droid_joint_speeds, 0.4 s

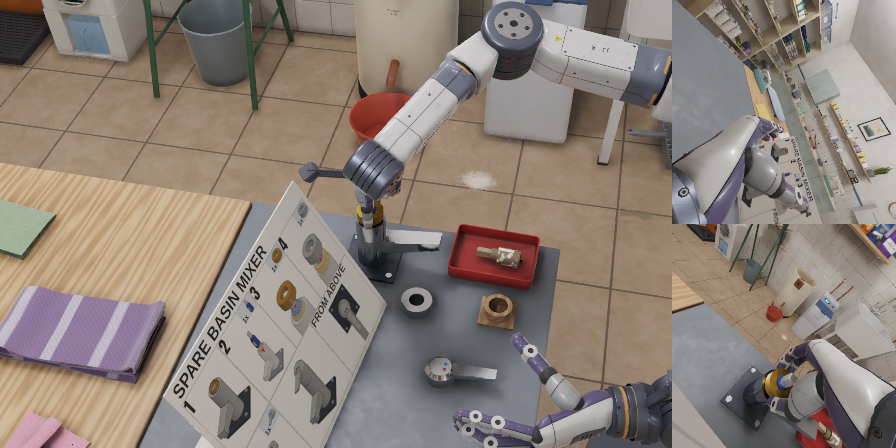R joints 102 26 -111 73 82 -107 142, 624 -259 132, 3 0 -100, -17 -99 -1, 38, tips 17 19 124, 24 72 125, 5 72 125, -10 43 56, -22 42 51. L joints 16 16 9 143 21 -68 109, 521 233 336, 72 -67 15, -69 -70 18, 96, tips 15 12 123, 21 -106 124, 4 -106 125, -13 -107 122, -28 -104 102. Torso joints 648. Camera 685 781 1218, 0 -68 -73, -99 8 -7

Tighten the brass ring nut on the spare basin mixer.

[0.02, -0.32, -0.36, -0.79, 0.86, -0.14, 0.74, 0.74, -0.005, -0.089, 0.030, 0.007, 0.050, 0.015, -0.003, 0.045, 0.016, 0.000, 0.000, 0.000, 0.000, 0.000, 0.000, 0.00, 0.00, 0.00, 0.00, 0.00, 0.00, 0.00, 0.00, 0.000, 0.000, 0.000, 0.000, 0.000, 0.000, 0.000, 0.000, 0.000, 0.000, 0.000, 0.000, 0.000, 0.000, 0.000, -0.001]
